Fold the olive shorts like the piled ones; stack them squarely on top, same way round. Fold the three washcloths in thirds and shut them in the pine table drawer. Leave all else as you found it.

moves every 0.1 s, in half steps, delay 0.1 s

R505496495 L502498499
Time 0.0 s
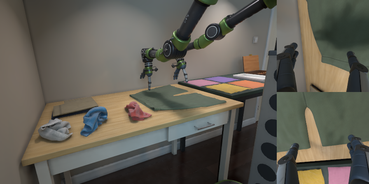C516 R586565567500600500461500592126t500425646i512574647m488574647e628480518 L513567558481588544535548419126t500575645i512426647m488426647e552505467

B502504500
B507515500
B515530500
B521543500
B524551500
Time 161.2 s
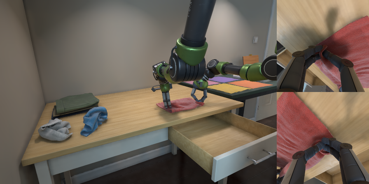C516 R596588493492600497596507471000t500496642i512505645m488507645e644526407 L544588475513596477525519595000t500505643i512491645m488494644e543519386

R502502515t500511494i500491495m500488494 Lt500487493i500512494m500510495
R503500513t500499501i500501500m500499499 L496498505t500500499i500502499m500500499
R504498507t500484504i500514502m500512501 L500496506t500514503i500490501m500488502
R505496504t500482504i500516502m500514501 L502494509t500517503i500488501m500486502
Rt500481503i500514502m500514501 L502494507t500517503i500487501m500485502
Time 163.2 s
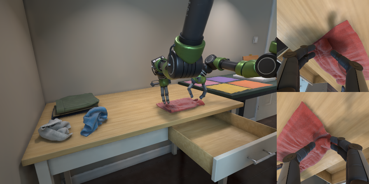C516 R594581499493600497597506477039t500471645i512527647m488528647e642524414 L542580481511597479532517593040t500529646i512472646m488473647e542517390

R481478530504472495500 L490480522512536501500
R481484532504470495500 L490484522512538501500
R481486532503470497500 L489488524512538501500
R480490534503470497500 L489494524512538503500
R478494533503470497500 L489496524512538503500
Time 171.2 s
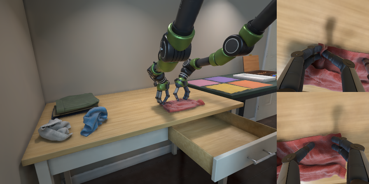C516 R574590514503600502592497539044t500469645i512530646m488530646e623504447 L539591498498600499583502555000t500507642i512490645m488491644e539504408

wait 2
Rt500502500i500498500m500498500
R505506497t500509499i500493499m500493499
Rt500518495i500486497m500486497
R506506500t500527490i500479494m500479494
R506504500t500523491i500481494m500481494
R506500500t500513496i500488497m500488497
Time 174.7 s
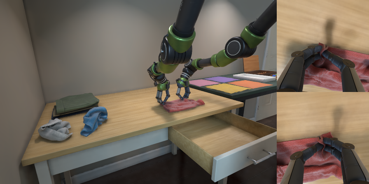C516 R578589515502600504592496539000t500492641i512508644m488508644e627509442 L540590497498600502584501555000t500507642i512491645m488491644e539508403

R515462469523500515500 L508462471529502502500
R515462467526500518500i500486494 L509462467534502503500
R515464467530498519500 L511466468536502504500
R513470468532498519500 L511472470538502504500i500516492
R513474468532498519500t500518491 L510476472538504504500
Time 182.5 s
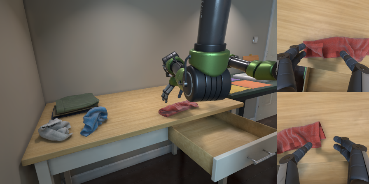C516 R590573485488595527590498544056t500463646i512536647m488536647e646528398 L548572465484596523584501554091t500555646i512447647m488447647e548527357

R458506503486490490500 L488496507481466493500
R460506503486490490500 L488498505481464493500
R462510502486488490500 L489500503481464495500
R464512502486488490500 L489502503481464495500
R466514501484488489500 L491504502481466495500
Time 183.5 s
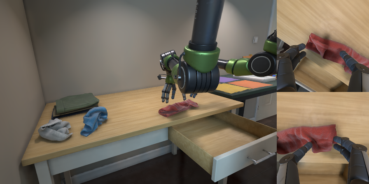C516 R578579486500600507582496557056t500463646i512536647m488536647e635523417 L544574466489599492552513585091t500555646i512446647m488447647e547525370

R482532497490492493500 L493526496487474496500
R485538496 L494532492490484497500
R488538497 L494534492
R493536496 L496532491
R497528497 L496528491
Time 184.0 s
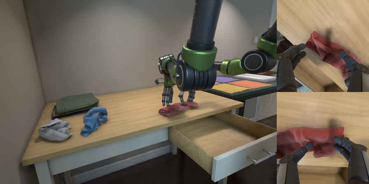C516 R575586486503600502580496560056t500463646i512536647m488536647e631521421 L542580465493598484542518589091t500555646i512446647m488447647e546524372

R499522498 L498522493
hold
R500508500
hold
hold
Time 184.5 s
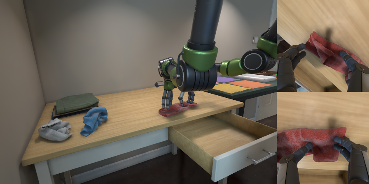C516 R574588486503600503580496560055t500464645i512536646m488536647e631520421 L542583464493598484542518589091t500555646i512446647m488447647e546525371

hold
L498498493
Ri500499500 L494498486
L489498474
Rt500499501 L485498465
L483500458
Ri500499501 L481498455
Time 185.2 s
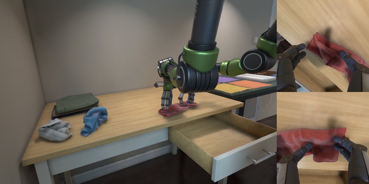C516 R574588486503600503580496560055t500463646i512536646m488536647e631520421 L540583461493598484542517589091t500555646i512446647m488447647e546526367

L479498455
L479498455
L481498455
Rt500498500i500499500 L481498455
L481500455
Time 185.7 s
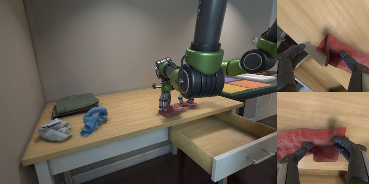C516 R574588486503600503580496560055t500464646i512536647m488536647e631520421 L537582452493598484542517589091t500555646i512446647m488447647e546527359

L481500455
L481500455
L481498455
L482498453
L482496453
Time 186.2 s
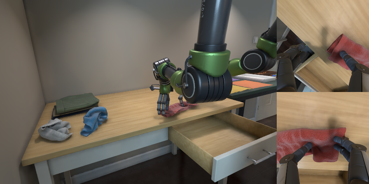C516 R574588486503600503580496560055t500463646i512536647m488536647e631520421 L533582444493599484542517589091t500555646i512446647m488447647e547528351

L481494455
L483488458
L486478467
L494470476
L501462490
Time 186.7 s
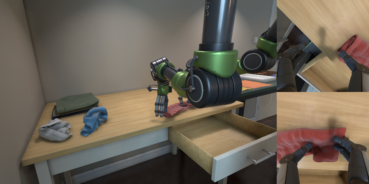C516 R574588486503600503580496560055t500463646i512536647m488536647e631520421 L530580436493599484542517589091t500555646i512446647m488447647e549528345

L505460504
L508464508
L507470510
L507480506
hold
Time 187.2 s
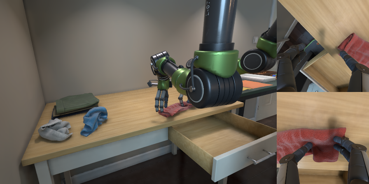C516 R574588486503600503580496560055t500463646i512536647m488536647e631520421 L530574436493598484542518589091t500555646i512446647m488447647e548528347

hold
Ri500500499
hold
Rt500498500 L500500500
Lt500496500i500503500m500503500
L503500505500502500500t500488500i500511500m500511500
Ri500499501 L506498510502504499500i500511500m500511500
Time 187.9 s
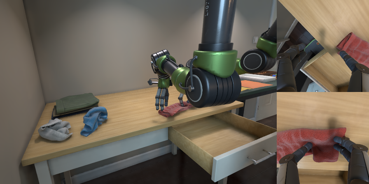C516 R574588486503600503580496560056t500463645i512536646m488536647e631520421 L531573437493598484542518589085t500551646i512449647m488450647e548528347

L510498517502508499500t500489500i500511500m500511500
L512498524502510499500t500499500i500501500m500500499
L516500533503514497500t500492499i500506499m500506499
L520500541505518497500t500497500i500503500m500503500
Rt500499500 L523502544505520495500t500495500i500505500m500505500
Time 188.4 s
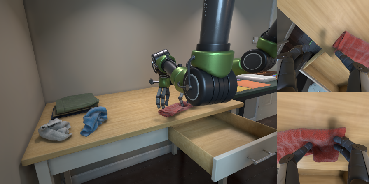C516 R574588486503600503580496560056t500463645i512536646m488536647e631520421 L533573442493599486548515586062t500539645i512460646m488460646e547528351

L524504546505522495500t500497500
Ri500499501 L525508544505522495500t500486498i500510499m500510499
L525510544505524495500t500499500i500503500m500503500
L525514544507524496500t500494499i500506499m500506499
L523516544507526496500t500506501i500498501m500498501
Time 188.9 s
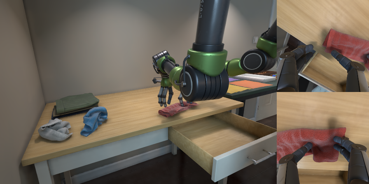C516 R574588486503600503580496560055t500463645i512536647m488536647e631520421 L538574451494599491561511578049t500533645i512467646m488467646e546527358

Rt500499501 L524520542507526496500i500498500
L523524538506528493500
L521528535506528493500t500502500
Ri500499500 L520534533508528494500i500499500
L517538528505522495500
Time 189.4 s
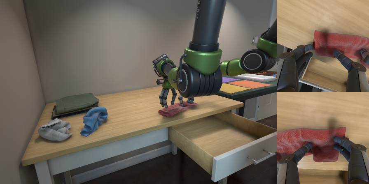C516 R574588486503600503580496560055t500463646i512536647m488536647e631520421 L542579459496600496575506566054t500537645i512465646m488465647e545526364

L516542523505514497500
L512542516
L507538510
Ri500500499 L505532505
L501524502
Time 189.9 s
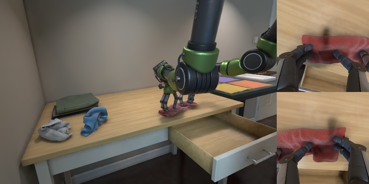C516 R574588486503600503580496560055t500463646i512536647m488536647e631520421 L544587462497600498579504561055t500537645i512465646m488465647e545526367

hold
Rt500498500
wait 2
R501506496t500502500i500498501m500498500 L500506500t500498500i500502500m500502499
R499506496t500509499i500494500m500493499 L502506501t500491499i500507500m500507499
Rt500519496i500486499m500486498 Lt500483496i500514498m500514497
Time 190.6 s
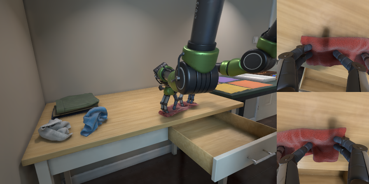C516 R574588486503600503580496560053t500465645i512535646m488534646e631520421 L545588463497600498579504561052t500534645i512464646m488466646e545525368

R499506496t500528491i500478495m500479495 L504506501t500474492i500521496m500521495
R499506496t500525491i500479495m500480495 Lt500476492i500521495m500520495
R499504496t500515496i500485497m500486497 L504504499t500485496i500515497m500514497
R497502495t500503501i500494500m500494500 L504502499t500496501i500507500m500506500
Rt500499503i500498501m500497501 L504502499t500501503i500502502m500501502
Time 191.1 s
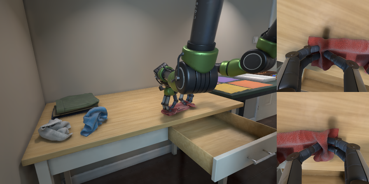C516 R574589485503600503580496560012t500488640i512516643m488516644e631520421 L545589463497600498579503561008t500511639i512484643m488487642e545525368

R498502493t500497503i500501501m500500501 Lt500504503i500499502m500497502
Rt500493504i500504502m500503502 L504504499t500509504i500496502m500494503
R498504493t500490504i500506503m500506502 Lt500512504i500494502m500491503
R498504493t500492504i500503503m500504502 L504504499t500509504i500496503m500494503
Rt500493502i500503502 L502504499t500506503m500495502
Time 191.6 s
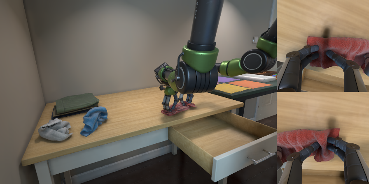C516 R573588485503600503580496560022t500480645i512520646m488520646e631520421 L546589464497600498579503561022t500520644i512481645m488481646e545525368

R497506495t500499501i500500501m500500501 L502504499t500501502i500500502m500499501
Rt500504499i500498500m500497500 L502506499t500495499i500502500m500504499
R497506495t500511497i500493498m500492498 L504506499t500488495i500508497m500510497
R498506493t500518493i500487496m500486495 L504506501t500481492i500514495m500515495
R498506493t500522490i500482494m500482493 L504506501t500482492i500515495m500515495
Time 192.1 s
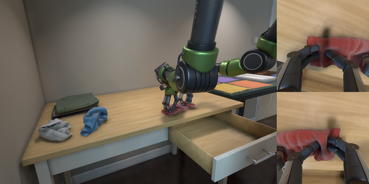C516 R572589485503600503580496560012t500487643i512516645m488515645e630520421 L546589464497600498579503561008t500511642i512485644m488488644e545525369

Rt500519491i500483494m500484494 L504504501t500484493i500515495m500514495
R498504493i500484494m500484494 Lt500486493i500515495m500514495
Rt500517491i500483494m500484494 L504502499t500485492i500516494m500515494
R498504493t500518491 L506504500
R498504493m500484494 L506504502t500485492i500516494
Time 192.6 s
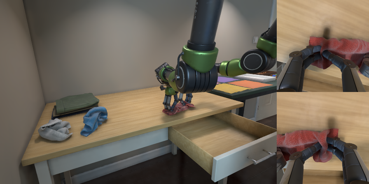C516 R572589484503600503580496560006t500490642i512513645m488513645e630520421 L547589464497600498579504561001t500507641i512488644m488491644e545525369

R498504493m500484493
Ri500483493m500483493
R499504496 Lt500484492m500515493
hold
hold
hold
Li500516493
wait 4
R501500496 L501500496
R503496497 L501496496
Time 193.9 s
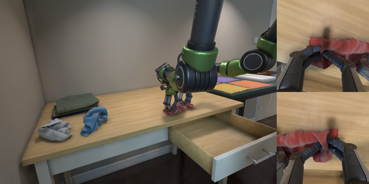C516 R571589484503600503580496560005t500490642i512513645m488512645e630520420 L547589465497600498579503561001t500507641i512488644m488491644e546525370

R503490497 L500490494
R505484497 L500484494
R507478498t500519490 L498478491
R507474498 L498476491
R507474498i500483493 L498474491
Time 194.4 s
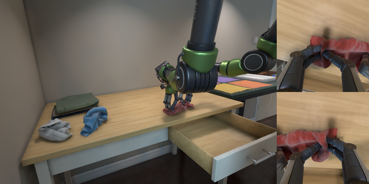C516 R572586484503600503580496560005t500490642i512513645m488512645e631521420 L547586464497600498579503561000t500507641i512489644m488491644e546525368

R505474497 L498474491
R505478497 L498478493
R505482497 L497482495
hold
hold
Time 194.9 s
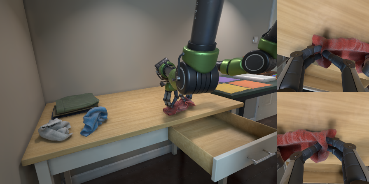C516 R573582483503600503580496560005t500490642i512513645m488512645e631521419 L547582463497600498579503561000t500507641i512489644m488491644e546526367

hold
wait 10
R498506499 L502506499
R498514499 L502514501
R496524501 L503524503
R494530500 L503530505
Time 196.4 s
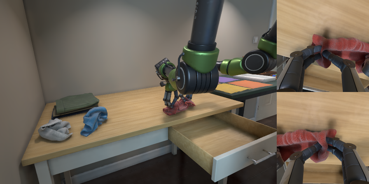C516 R573584484503600503580496560005t500490642i512513645m488512645e631521419 L547584463497600498579503561000t500507641i512489644m488491644e546525368

R494530500 L503532505
R496524501 L503528503
R498514499 L500518500503500497500t500491496i500510496m500509496
L497508497505500495500t500503501i500499500m500498500
L493504494504500495500t500518504i500487502m500485502
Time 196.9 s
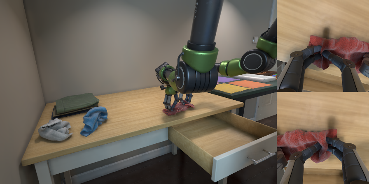C516 R572588484503600503580496560005t500490642i512513645m488512645e630521420 L547588464498600499579502561001t500507641i512489644m488490644e545525368

L493502494t500514505i500491503m500489503
R500502500 L493502494t500523504i500481502m500481502
L494502492498500501500t500514502i500487502m500488501
L492502492t500520500i500478501m500480500
Lt500512500i500485501m500487500
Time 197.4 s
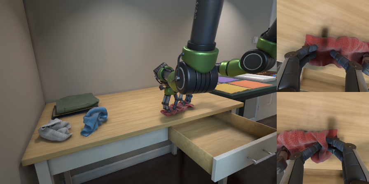C516 R572588484503600503580496560005t500490642i512513645m488512645e630520421 L546588464499600499579501561041t500531646i512475646m488472646e545525368

L494504492t500518499i500477500m500481499
L494504492t500515499i500479500m500483499
L495504495499500502500i500481500
L497506495t500504499i500493500m500495500
L499506496498500501500t500487500i500510500m500511501
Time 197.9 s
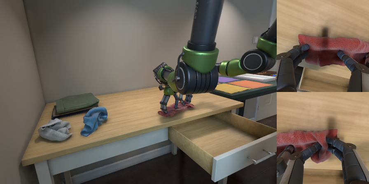C516 R572588484503600503580496560005t500490642i512513645m488512645e630520421 L545588463498600499579502561077t500548645i512456646m488453645e545526367

Lt500475497i500520498m500521499
Lt500466494i500527497m500528497
Li500523496m500523496
L501502498500500500500t500485497i500515498m500515498
R501500498 Lt500497501i500508500m500507500
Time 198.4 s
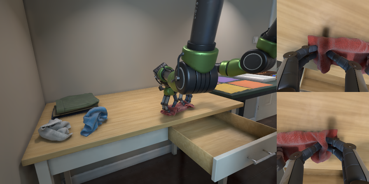C516 R572588484503600503580496560005t500490642i512512645m488512645e630520421 L545589463498600498579503561018t500516640i512481643m488481643e545525368

Lt500502503i500503502m500502502
hold
Lt500502502m500499501
Lt500503502i500500501m500499501
L501498498m500498501
L502492499t500503501
L504486499t500502501m500498501
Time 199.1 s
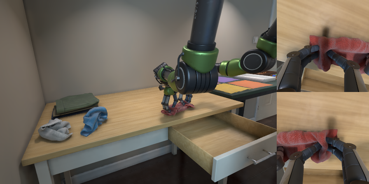C516 R572588484503600503580496560005t500490642i512513645m488512645e630520421 L545588463498600498579503561021t500520644i512482645m488482645e545525368

L506482502t500502501i500499501
L504482501
L502486501
hold
hold
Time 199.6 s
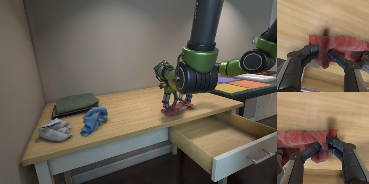C516 R572588484503600503580496560005t500490642i512513645m488512645e630521420 L546586463498600498579503561024t500522645i512481646m488480646e545525368

Lt500505501i500493501m500493501
Lt500514501i500484501m500485501
Lt500516500i500482500m500483500
Lm500487500
hold
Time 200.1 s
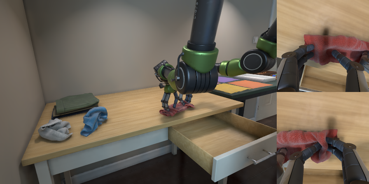C516 R572588484503600503580496560005t500490642i512513645m488512645e630521420 L546585463498600498579503561055t500537646i512465647m488465647e545525368

hold
Lm500499500
Lt500503500i500497500m500498500
L502500501500502500500m500498500
Li500498500
L502502501t500501500
L500502500
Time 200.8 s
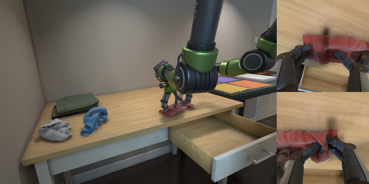C516 R572588484503600503580496560005t500490642i512513645m488512645e630521420 L546586463498600498579503561063t500541645i512460646m488461647e545525368

L500504500
L500508500
L501512498
L501516498
L501516498
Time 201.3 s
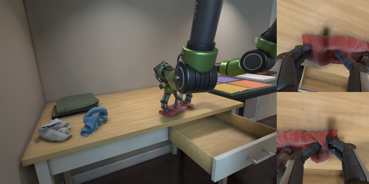C516 R572588484503600503580496560005t500490642i512513645m488512645e630521420 L546587464498600498580503561064t500541645i512460646m488461647e545525369

L501514498
hold
hold
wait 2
Lt500495500i500504500m500504500
Lt500490499i500507500m500507499
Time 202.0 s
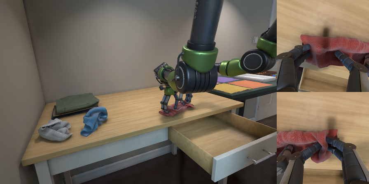C516 R572588484503600503580496560005t500490642i512513645m488512645e630520421 L546588464498600498580503561063t500541645i512460646m488461647e545525369

Lt500487498i500510499m500510499
Lt500487498i500512499m500511499
Lt500491499
Lm500505500
L502504499t500499501i500502501m500501501
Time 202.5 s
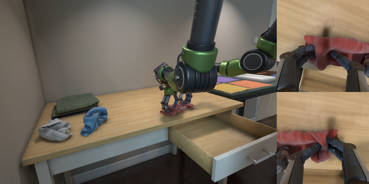C516 R572588484503600503580496560005t500490642i512512645m488512645e630521421 L546589464497600498580503560040t500528644i512470645m488471646e545525369

Lt500503501i500499501m500498500
Lt500505502i500498502m500497501
L502506499t500503501i500500501m500499500
L502506499500500500500t500502501i500501501m500500501
Lt500499501i500503501m500502501
L504506499499500502500t500494499i500504500m500504500
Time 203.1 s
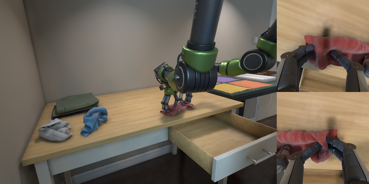C516 R572588484503600503580496560005t500490642i512512645m488512645e630520421 L546589464497600498580503561044t500530645i512469646m488470647e545525369

Lt500487497i500510499m500510498
Lt500478493i500517496m500517496
L502506499498500499500t500476491i500520495m500520494
L502506499498500501500t500482493i500516496
Lt500489497i500510498m500509498
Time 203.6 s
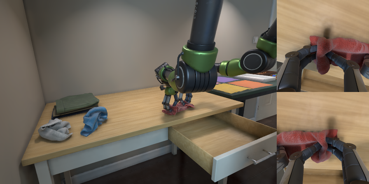C516 R572588484503600503580496560005t500490642i512512645m488512645e630521421 L546589465496600498579504561013t500514641i512483643m488485643e545525370

L503504497t500494499i500505500m500504500
L503504497498500501500
L503506497t500494499
L503506497498500501500t500492498i500508499m500506499
L503508497497500503500t500488496i500510497m500509497
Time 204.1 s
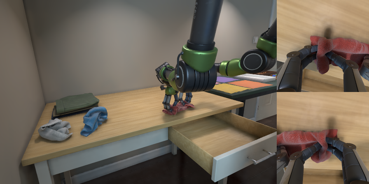C516 R572588484503600503580496560005t500490642i512512645m488512645e630520421 L547589465495600497579506561013t500514642i512483645m488485644e546525370

Lt500485494i500513496m500512496
L503508497497500503500t500482492i500516495m500514495
L503508497497500503500t500481491i500517494m500515494
L503508497495500503500t500481491i500518494m500516494
L501508496495500503500
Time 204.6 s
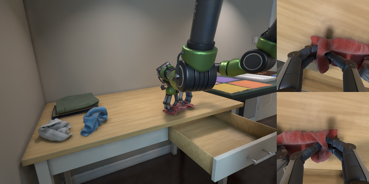C516 R572588484503600503580496560005t500490642i512512645m488512645e630520421 L547589465493600495579509561010t500512642i512484645m488486644e546525371

Lt500481491
Lt500480490i500518493
Lm500516493
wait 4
R502494499 L501500496500502500500
R502486499 L502492494502502501500
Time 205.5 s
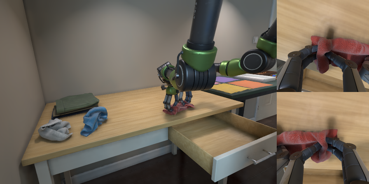C516 R572588484503600503580496560005t500490642i512512645m488512645e630520421 L547589465492599494579510560010t500512642i512484645m488487645e546524372

R505474495501502502500 L502480492504504499500
R511464491503504503500 L505468489507504496500
R522456479505508504500 L512458480510508493500
R534456468507510504500 L521454470513510489500
R544460460507512504500 L529458464516512488500
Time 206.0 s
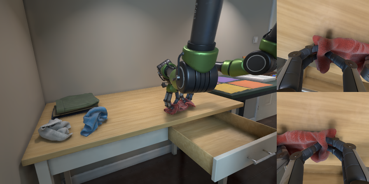C516 R574582482501600505582496557005t500490642i512512645m488512645e634523416 L549583463495600499582505558009t500512642i512485645m488487644e546526367

R550468454507512506500 L532466459516512488500
R555476453507512506500 L535474456516512488500
R555482451507512504500 L538480454516512488500
R556486449507510504500 L538484453515512490500
R554490447507510504500m500484493 L539488451517512490500m500515494
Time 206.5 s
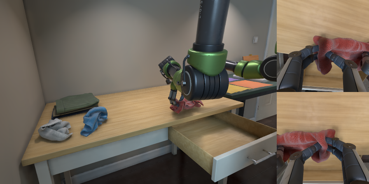C516 R584577473498600509586497551005t500490642i512512645m488512645e643527402 L556578456503599510586492551009t500513643i512486645m488488644e548528355

R553496444507510504500 L539494449517512492500
R552500442509510505500 L541498449517512492500
R552504442509510505500m500484493 L542502447517512492500t500478489
R550508441510508507500 L542506447516512494500
R550514441510508507500i500484493 L540512447518510495500
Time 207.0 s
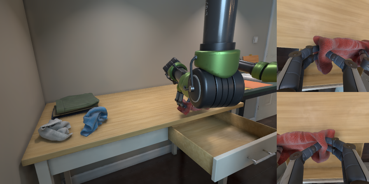C516 R593577462495599515589498545004t500490642i512511645m488511645e652528386 L564577447510597521589482543009t500514643i512486645m488489644e549528341

R547518443512508508500 L540516447518510497500
R547524443514508508500 L537522448519510497500
R545530444516506509500 L537528448519508499500
R542538445516506509500 L534536451520508502500
R539544451518504509500 L532542453522506502500
